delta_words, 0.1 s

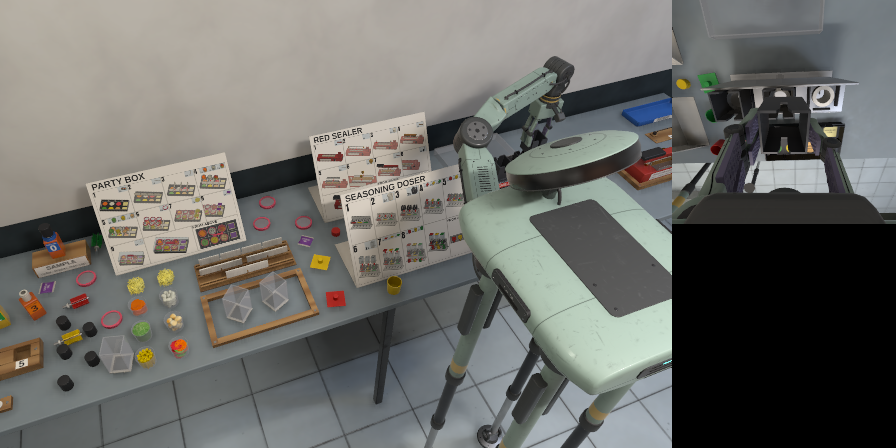R 668 1080 1436, 0 100 0, 95 0 32, 55. Base. Camera 2107, 0 72 69, 100 0 0

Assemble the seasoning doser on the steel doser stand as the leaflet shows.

R right 49 down 15 away 14 ccw 1 close 2
